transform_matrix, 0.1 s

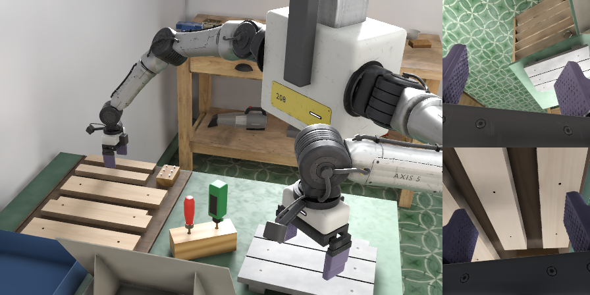R 263 -713 74, 2 8 -100, -77 -64 -7, 94. L 461 410 521, 0 0 -100, 0 -100 0, 94. Base. Camera 979 855 1088, -53 -69 -50, -80 60 2
right matrix: 0.639 -0.769 0.023 0.263 -0.768 -0.636 0.078 -0.713 -0.046 -0.068 -0.997 0.074; gripper: 0.094
left matrix: 1.000 0.000 0.000 0.461 0.000 -1.000 -0.001 0.410 0.000 0.001 -1.000 0.521; gripper: 0.094
base: 0.000 0.000 0.000

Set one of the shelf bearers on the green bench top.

right matrix: 0.635 -0.773 0.008 0.241 -0.773 -0.634 0.027 -0.737 -0.016 -0.024 -1.000 0.080
left matrix: 1.000 0.000 0.000 0.461 0.000 -1.000 0.000 0.410 0.000 0.000 -1.000 0.522
